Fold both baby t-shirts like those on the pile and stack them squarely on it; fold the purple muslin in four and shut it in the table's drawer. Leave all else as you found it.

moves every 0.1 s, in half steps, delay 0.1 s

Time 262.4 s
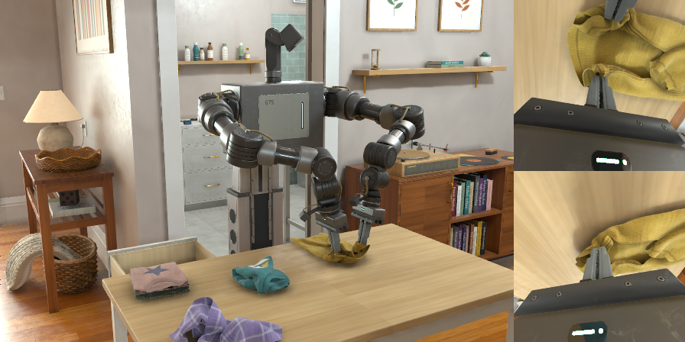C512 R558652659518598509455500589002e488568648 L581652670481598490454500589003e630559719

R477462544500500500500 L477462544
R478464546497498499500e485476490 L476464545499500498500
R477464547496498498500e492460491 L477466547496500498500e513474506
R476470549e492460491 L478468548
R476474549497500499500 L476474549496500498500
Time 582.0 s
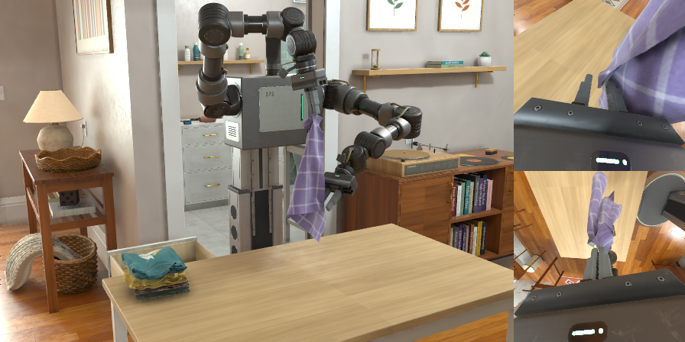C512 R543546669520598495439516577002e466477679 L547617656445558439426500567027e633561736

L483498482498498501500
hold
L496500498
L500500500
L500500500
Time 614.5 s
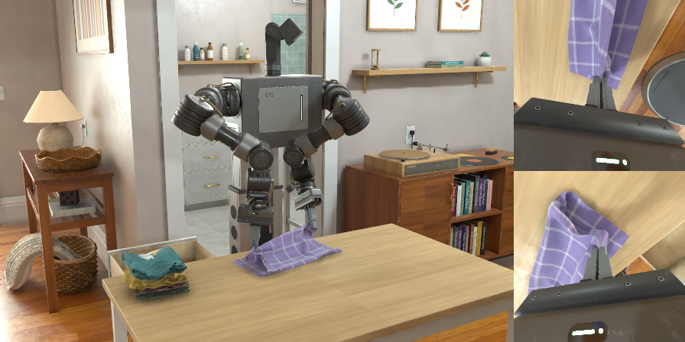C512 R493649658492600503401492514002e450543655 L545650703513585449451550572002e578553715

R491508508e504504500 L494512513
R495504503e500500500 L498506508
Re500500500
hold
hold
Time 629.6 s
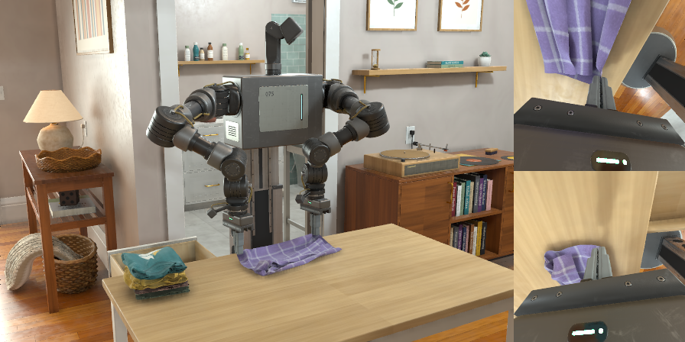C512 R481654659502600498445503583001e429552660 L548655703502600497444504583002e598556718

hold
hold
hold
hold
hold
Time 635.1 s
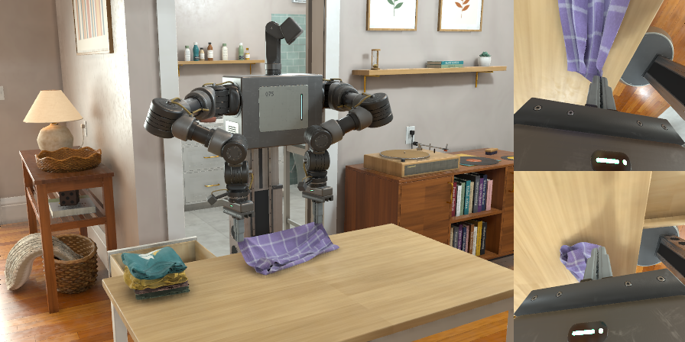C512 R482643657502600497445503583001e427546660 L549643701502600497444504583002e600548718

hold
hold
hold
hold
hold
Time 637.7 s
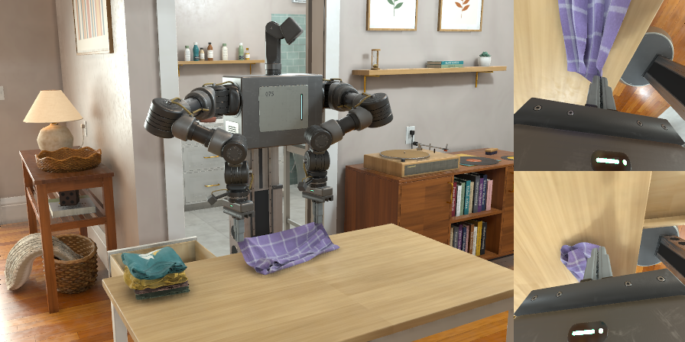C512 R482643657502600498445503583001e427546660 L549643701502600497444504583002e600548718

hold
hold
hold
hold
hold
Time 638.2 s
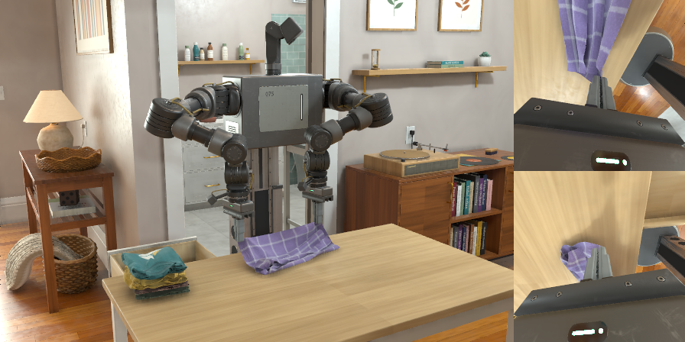C512 R482643657502600497444503583001e427546660 L549643701502600497444504583002e600548718

hold
hold
hold
hold
hold
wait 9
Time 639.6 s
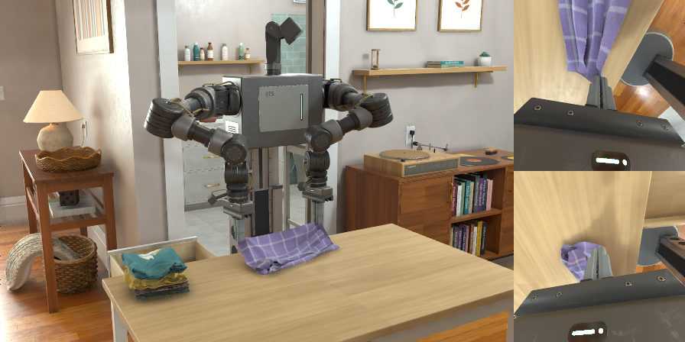C512 R482643657502600497445503583001e427546660 L549643701502600497444504583002e600548718

hold
hold
R502494499 L502494499
R505486497 L504488495
R508472493501502502500 L508474490
R511462491e511470496 L512464488503502501500e510464501
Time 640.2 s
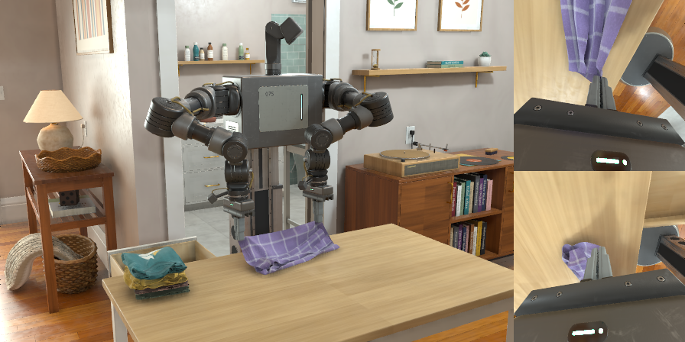C512 R483642656502600497445503583001e427545660 L550642701502600497444504583002e601547718

R513450490501502502500 L515452486
R514442492 L517446485503504501500
R512438493501502502500 L515442486e512444504
R513438495503504501500e513452499 L515442486501502502500e509432507
R511440496e512444500 L513444490503502501500e507436508
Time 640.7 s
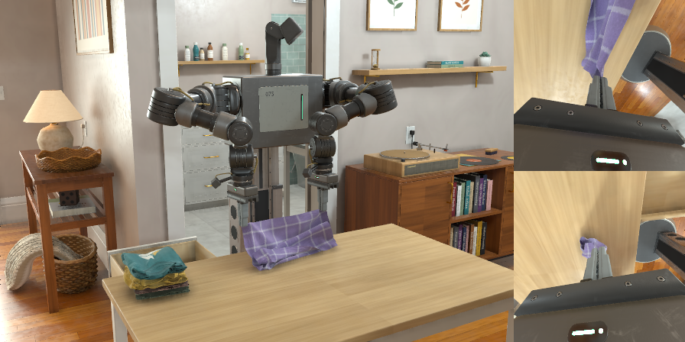C512 R486628654501600498446502584001e429537659 L553630697501600498446502584002e603537718

R511440498501502502500e513444502 L514444492
R509440499501502502500e509446504 L512444497503504501500
R508440502e509446507 L511442498
R507440503503502501500e507446508 L510442501e509446515
R506440506504502502500e509444511 L507442503501502502500e502436515
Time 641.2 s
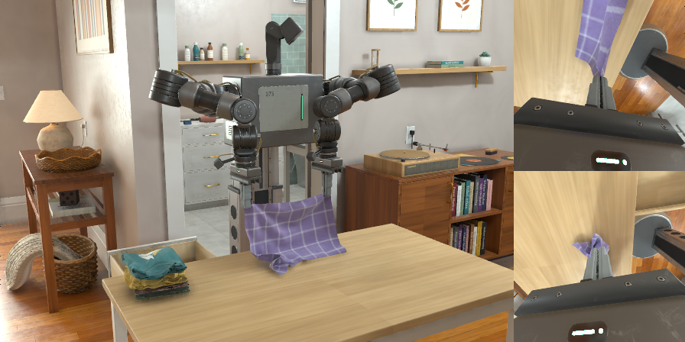C512 R488614654500600499448501585001e432524660 L556616696500600500448500585002e606524721

R505438509504502502500e510440513 L506440506e502436520
R504436511504502502500e508446514 L505440509500502500500
R502434515505502501500e502454515 L507438512500502500500
R501434518507502503500e503450517 L505436513
R499436522e503444521 L504438514502502499500
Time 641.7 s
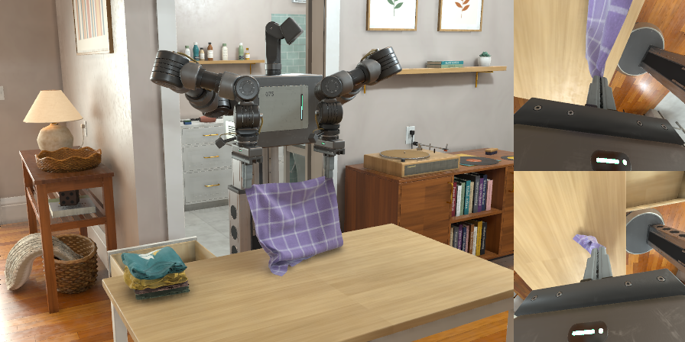C512 R489597657498600503449496586001e433508664 L558599698500600500449500586002e608507726

R498438524504502502500e500446523 L501440518502502499500
R498440527504502502500e497456523 L501442521
R496442528505502504500e498456524 L501444521500502500500e501450525
R496446528507502503500e499452526 L499448522e497442530
R494452529507502503500e496456525 L497452523e499448529
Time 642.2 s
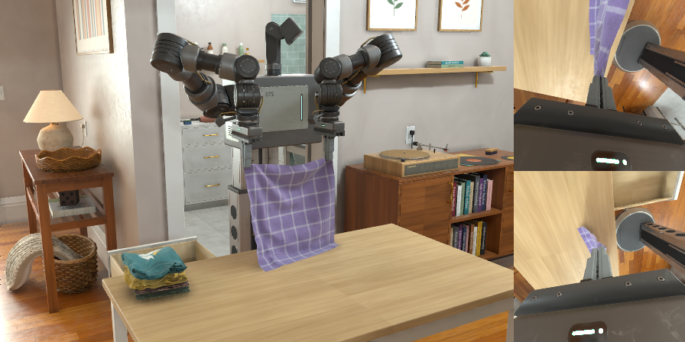C512 R488583662496600506451493587001e432498669 L558586702500600500450500587002e609499731

R492458533507502503500 L495458526501502502500e501464525
R489460539510502506500 L492460530500504500500
R485460546513502506500e493472520 L490462538
R482462552513504506500e496460528 L488462547502504499500
R479466559511504507500e492462530 L485466553
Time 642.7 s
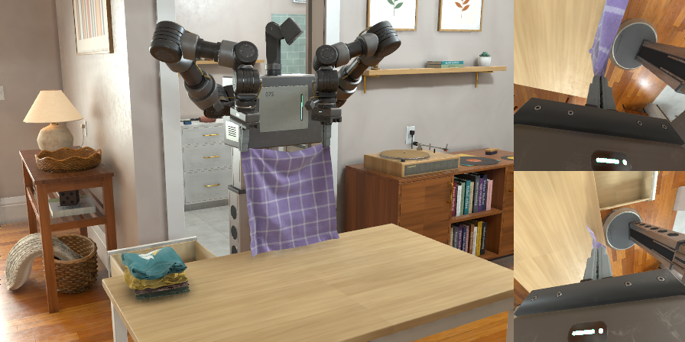C512 R485573672493599514453485587001e431490674 L556576710500600499452501588002e609488737

R480470563514502508500e491476524 L483472557
R481480562513502506500e488490514 L482482555500502500500
R481490558513502506500e485496509 L482492552
R478508557510502506500 L481508553501502502500
R478522557 L478522557
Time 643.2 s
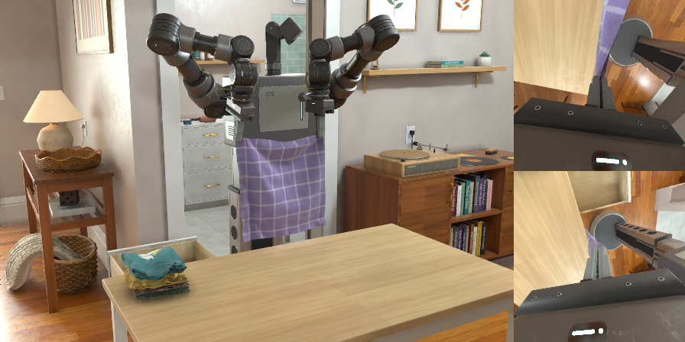C512 R480568687488596523456474586001e428484679 L552571723501600499454501589002e608483741

R481534553507500503500 L479534554
R483542545 L483542545
R489548528505500501500 L489548528
R494550510 L496550512
R500552500 L499552503
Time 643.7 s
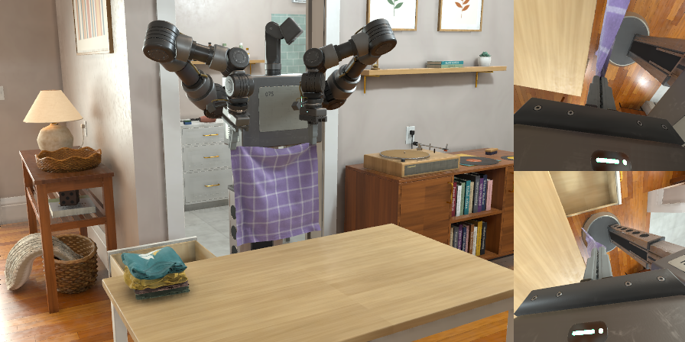C512 R476577697486595527457469585001e425489677 L547581734500600500454500589002e606487737

R502548499 L502548499
R501538502 L502538499
R501524502 L500524500
hold
R500502500
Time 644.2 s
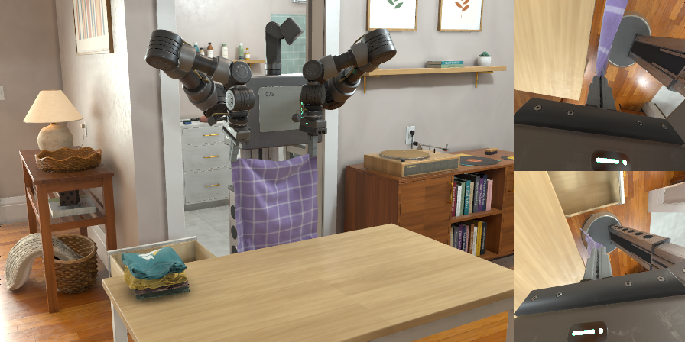C512 R476587697486595528457469584001e428496671 L548590733500600500454500589002e604494731

L501500502
hold
hold
hold
hold
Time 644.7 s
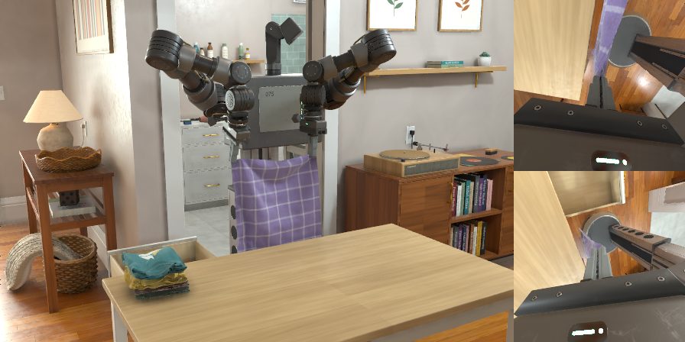C512 R476587697486595528457469585001e428496671 L548590734500600500454500589002e604495731

hold
hold
hold
hold
hold
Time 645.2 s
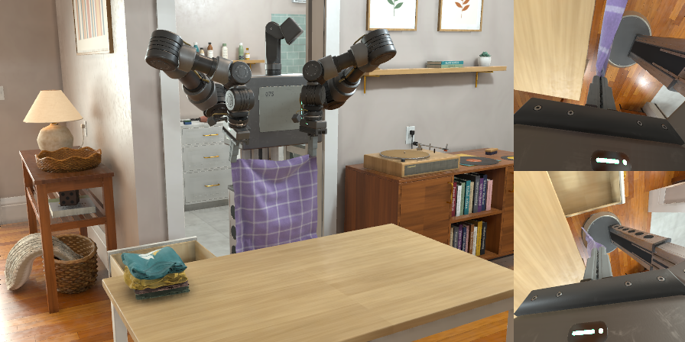C512 R476587697486595528457469585001e428496671 L548590734500600500454500589002e604495731

hold
hold
hold
hold
hold
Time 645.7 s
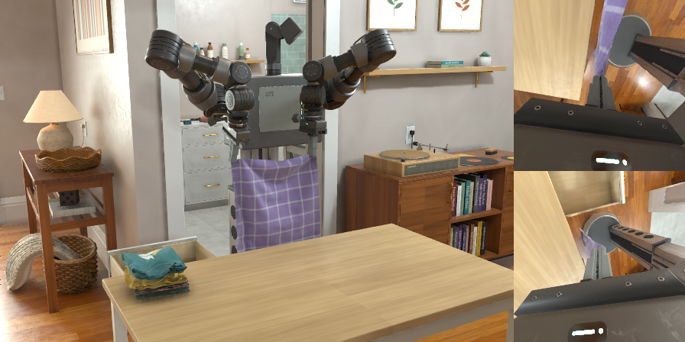C512 R476587697486595528457469585001e428496671 L548590734500600500454500589002e604495731

hold
hold
hold
hold
hold
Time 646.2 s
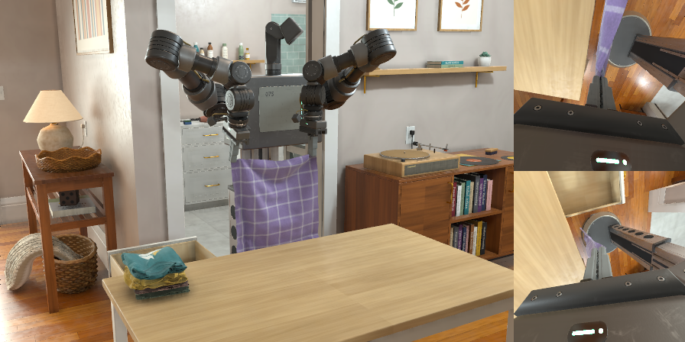C512 R476587697486595528457469585001e428496671 L548590734500600500454500589002e604495731

hold
hold
hold
hold
hold
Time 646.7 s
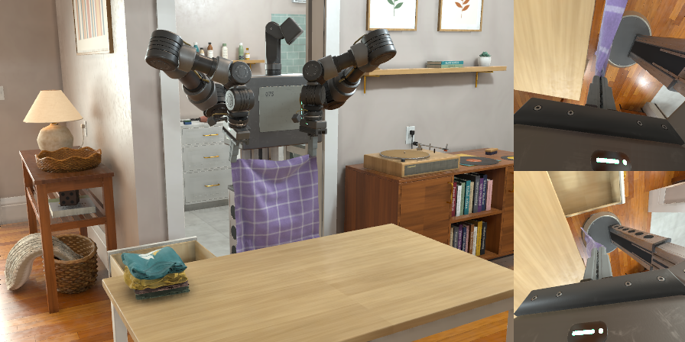C512 R476587697486595528457469585001e428496671 L548590734500600500454500589002e604495731

hold
hold
hold
hold
hold
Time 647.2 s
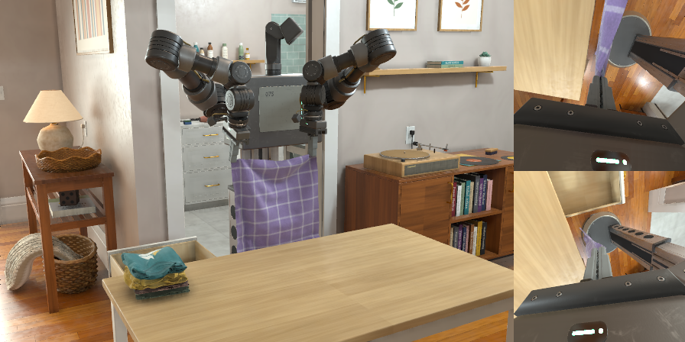C512 R476587697486595528457469585001e428496671 L548590734500600500454500589002e604495731

R502500496 L502500496
R506500490 L504500491
R510502478497500499500 L510502482
R514502468495500499500 L516502472
R519502458493500497500 L521502464e517502506
R522502454493500497500 L522504459
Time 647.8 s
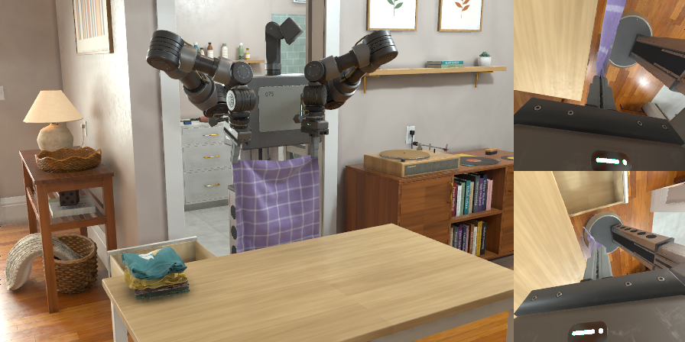C512 R478587693486596526456471585001e429496671 L549590730500600500454500589002e606496731

R522504452493500497500 L523504456
R522504452493500497500 L523506456
R524504451493500497500 L524504455
R524506451493500497500 L524506455
R522506452493500497500 L523506456499500498500
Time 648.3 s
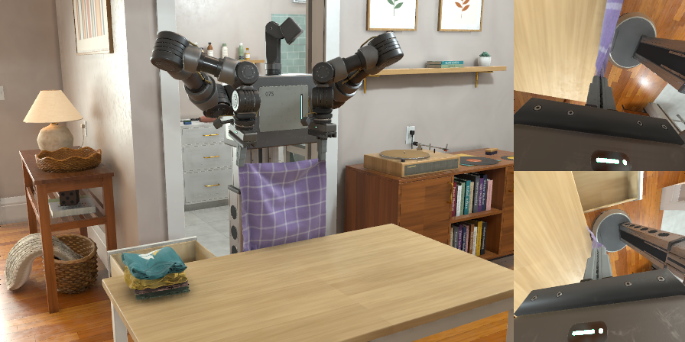C512 R483588681489597521456476586001e433497669 L555592720500600500454499589002e610498732

R522506452492500495500 L523508456496502498500
R522506452491500496500 L523506453
R524506451490500494500e521498497 L525506452493500497500
R525508452490500494500 L525508452493498497500
R527508451490500494500 L525510452492500495500
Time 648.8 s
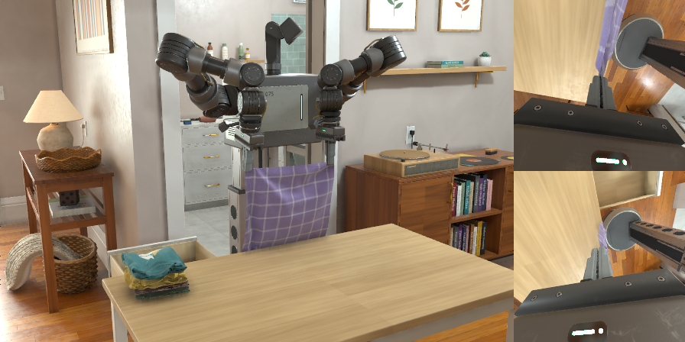C512 R489590669492598515455483587001e438498667 L561593708501600498455502589002e613500731

R523510453491500496500 L523510453492500495500e495504496
R523512453488500496500 L522510452493500497500e496502498
R522514454490502494500 L522512454493500497500
R523514456490500494500 L523514456492500498500
R522518459490500494500 L522518459491500496500
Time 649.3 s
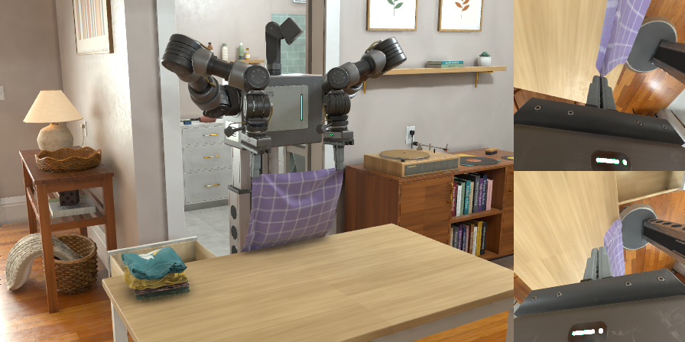C512 R495592658496600507454492589001e442500665 L567596697504600493454508589002e612502730

R520522460488500496500 L522522459491500496500
R519526461487500494500 L519528461492500495500
R520532463487500494500 L517532462491500496500
R520534463489500493500e504538484 L518536464491500496500
R518538464490500494500 L519536465491500496500
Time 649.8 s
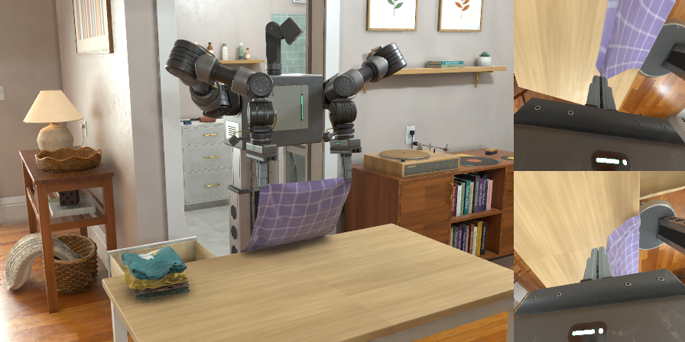C512 R501598648501600498454503589001e445504663 L572602687507599486455515588002e612507728

R518538464488500496500 L519538465492500495500
R519538465487500494500 L518538464491500496500
R519534465489500493500 L518536464491502496500
R518534464489500493500 L520534463490500494500
R518534464490502494500 L518532464491500493500
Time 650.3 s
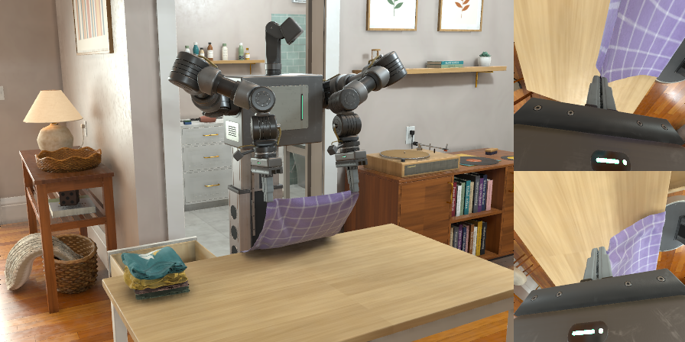C512 R506608638506599488454514588001e448514659 L577612677511597479456524587002e611516724

R518534464488500496500 L518534464491500496500
R518534464490500494500 L518534464491500496500e492524491
R520532463490500494500e506542490 L521534464491500496500
R520532463490500494500e504544491 L518534464491500496500
R516534465490500494500 L518532464491500496500
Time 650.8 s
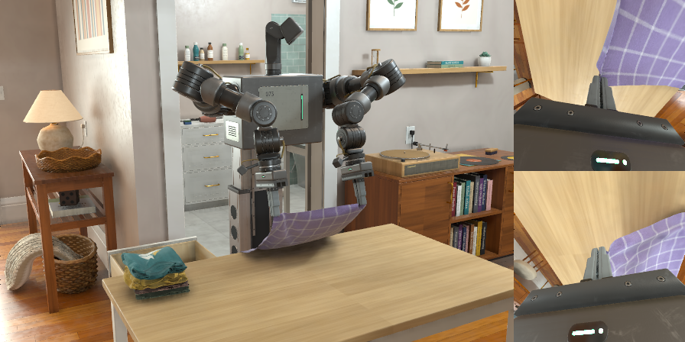C512 R510616630510598480455522587001e450520657 L581620669515595473457531585002e609521722

R516530467490500494500 L515530466492500495500
R516526472491500496500 L516526472493500497500
R511518479493500497500 L511518479
R507512489496500498500 L507510489497500499500
L502504496
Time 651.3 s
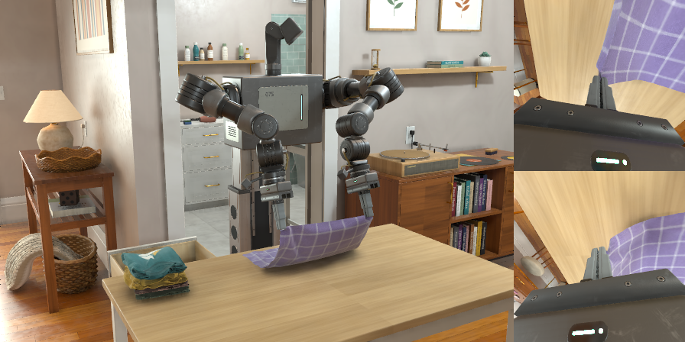C512 R514623622513596474456530585001e453528656 L585627661517593468457536583002e608528721

hold
L500500500
hold
hold
hold
R500500500
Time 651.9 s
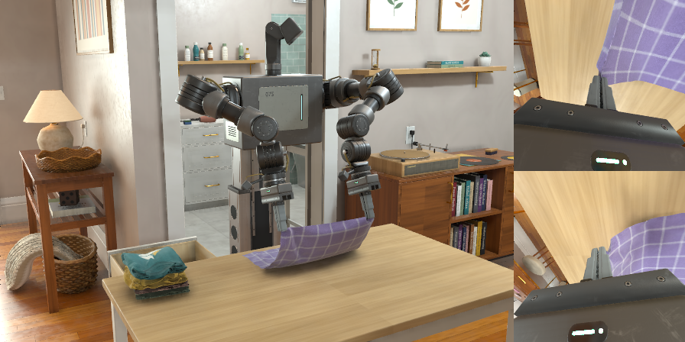C512 R514624621514595473456531585001e453528655 L586627660517593467458537583002e608529721

hold
hold
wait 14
R498498504 L498500504
R494498510 L494500510
R491498520 L491498520
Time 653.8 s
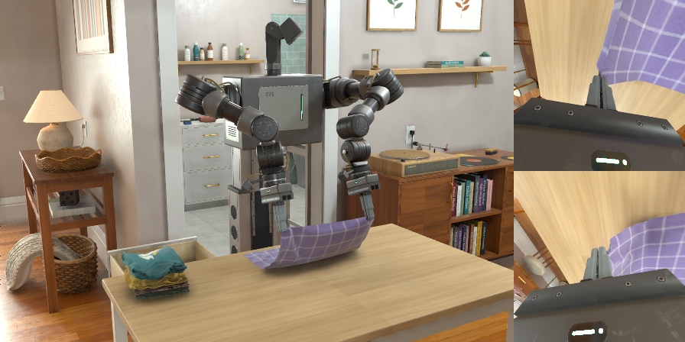C512 R514624622514595473456531585001e452528655 L585628661517593467458537583002e608529721

R485498530 L488498526497500499500
R482498536 L484498533
R479498543 L481500539
R480500545 L480500540e498488501
R480500545 L481500539
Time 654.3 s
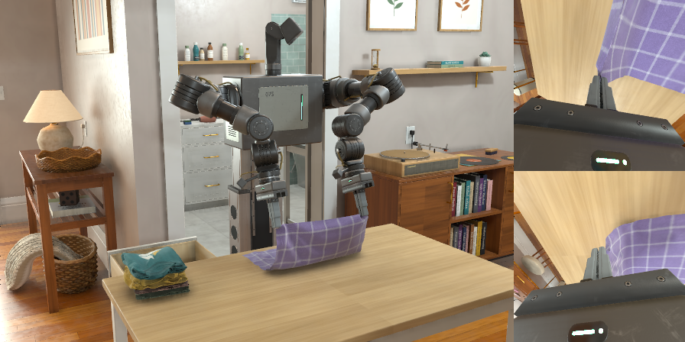C512 R510623630514595473456531585001e448528656 L582627668517592466458538582002e609528721

R479500543 L481500539
R476500542500502500500e481492504 L481502539
R479502543 L481504539
R479504543500500500500 L481506539
R479510543 L481508539
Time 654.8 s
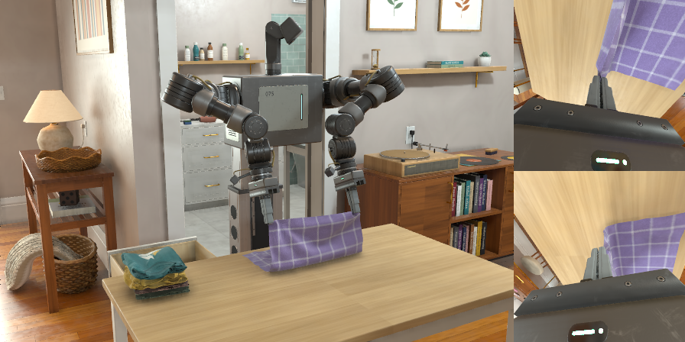C512 R505624640514595472457531585001e442527657 L577628678517592466458538582002e609526721

R479514543 L480512537
R479518543 L479516536
R478520541 L482518536
R480522540 L484518535
R481524539 L484520535e484512493
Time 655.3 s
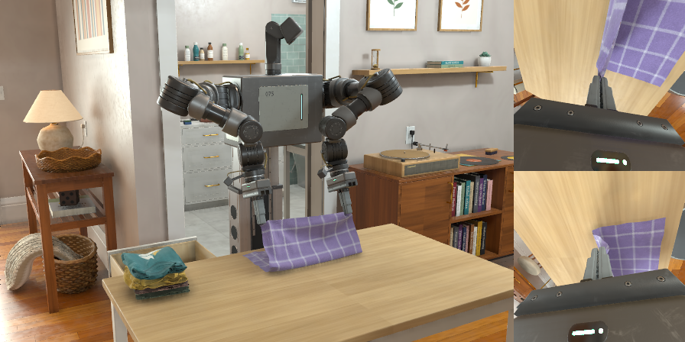C512 R499628651514595472457531585001e439529657 L572631687517593466458538582002e607528720

R481524539 L483522534e482514492
R481526539 L483522534e482516492
R480526537e488536500 L484522533e488514496
R482526536497500499500 L486522532499502503500
R483528534 L485526530
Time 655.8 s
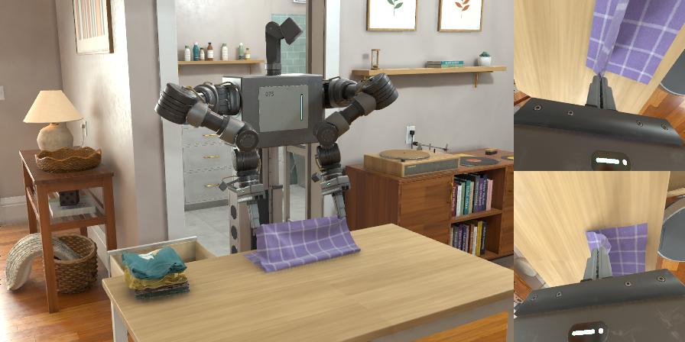C512 R494634660514595472457531585001e437535657 L568637695517593466458538582002e603532718

R484530533497500499500 L485526530
R484534533497500499500 L485528530498500501500
R484536533 L486530527
R483536531499500498500 L486530527499502503500
R485536530499500498500 L488532526499502503500e498542501
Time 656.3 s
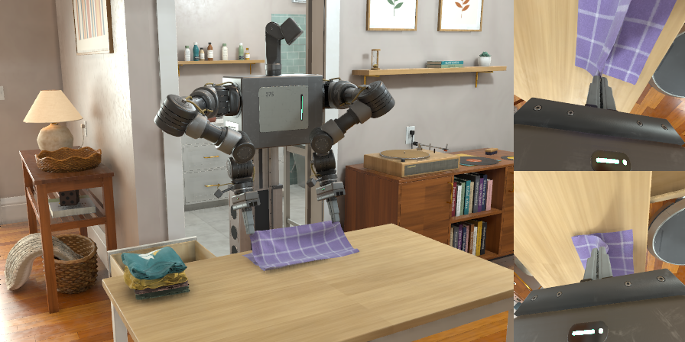C512 R490642668515594470457533584001e436544657 L565643702515592465458538582002e600539717

R488536526 L489532525e507554503
R489538525e489546509 L489534525498500501500
R488540523e480554514 L488536523
R488540523e479554515 L488536523498500501500
R486538520e480542514 L489534521
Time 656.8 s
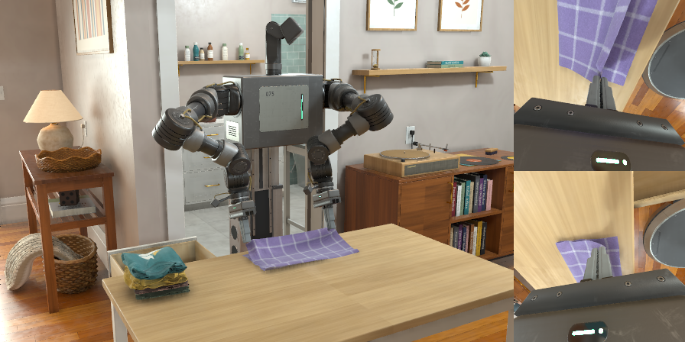C512 R487651674515594470457534584001e434554659 L562652708514592464458538582002e599550717

R491534517 L491530517499502503500
R496524512 L494524513
R498514508 L497514507
R499506503 L498508504
hold
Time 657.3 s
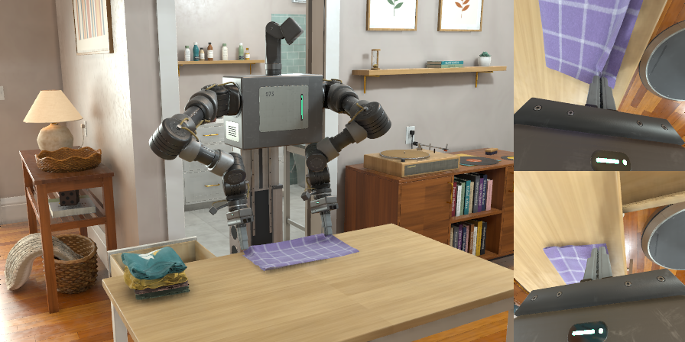C512 R486658677515594470457534584001e431562661 L560658711512592464458538582002e598557718

R500500500
hold
hold
hold
hold
hold
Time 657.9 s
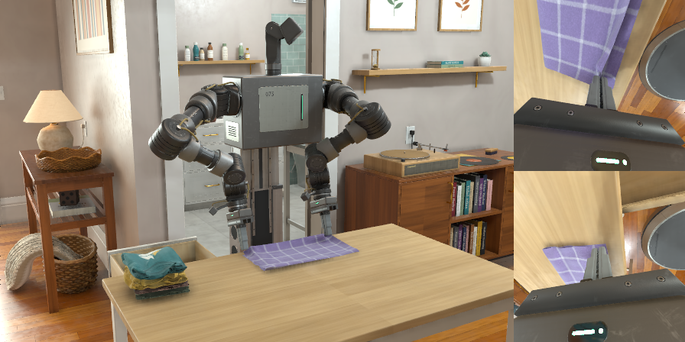C512 R486658677515594470457534584001e430562662 L560658711512592464458538582002e598557718

hold
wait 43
R499504503504500502500 L501504502505498501500
R498508504508500505500 L501506502513498502500
R499510503510500506500 L499510503516498504500
R499510503513500506500 L499510503517500506500
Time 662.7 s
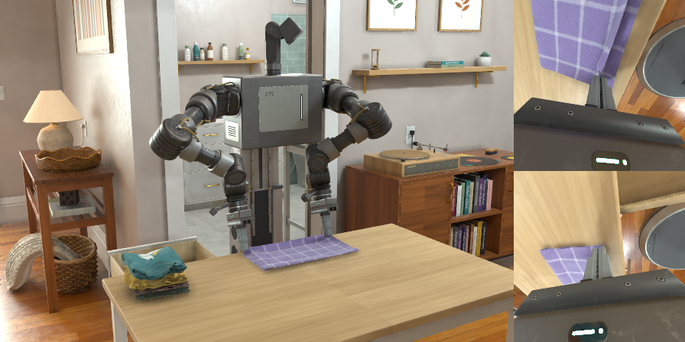C512 R485659678514595473457531585001e431562661 L560659711512594469457533584002e599557718

R499512503513500506500 L500510504517500506500
R498510504512500504500 L499508503516500504500
R499506503507500503500 L498504501511498503500
R498502501
hold
